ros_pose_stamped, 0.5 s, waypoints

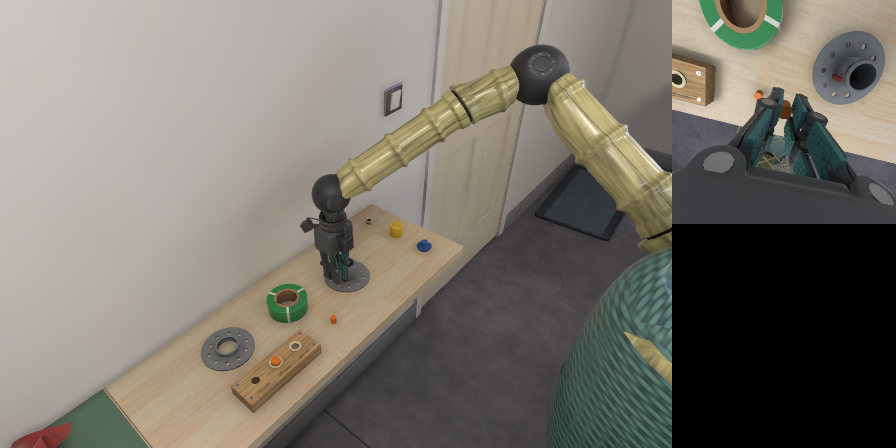R 724 137 126, 0 0 -100, 15 -99 0, 13. Camera 25 653 919, 64 -48 -60, -62 -78 -4
pose: {position: {x: 0.7240, y: 0.1368, z: 0.1255}, orientation: {x: -0.997, y: -0.074, z: 0.001, w: 0.001}}
gripper: {position: 0.0133}

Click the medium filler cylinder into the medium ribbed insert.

pose: {position: {x: 0.7015, y: 0.2575, z: 0.1127}, orientation: {x: -0.997, y: -0.074, z: -0.001, w: 0.004}}
gripper: {position: 0.0001}
